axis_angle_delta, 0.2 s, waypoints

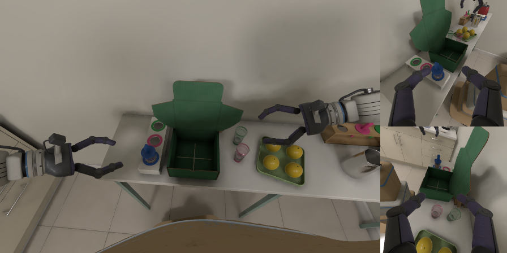R 347 -279 1106, 23 83 -51, 97 -15 19, 64, tips 0 -46 146, 0 35 147. L 333 177 1088, 31 -82 -49, -93 -37 4, 64, tips 0 46 146, 0 -34 146. Base. Head -8 54. Camera 85 -11 1517, 58 -8 -81, -14 -99 0

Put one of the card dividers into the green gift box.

right position: 5.6 -1.3 -2.8; rotation: -0.79 0.61 -0.09 8.3; gripper: 4.6; thumb: 0.0 0.9 0.0; index: 0.0 -1.2 0.0
left position: 1.5 -4.8 -0.5; rotation: 0.74 0.10 -0.67 10.5; gripper: 4.5; thumb: 0.0 -0.8 0.0; index: 0.0 1.2 0.0
base: 0.0 0.0 0.0
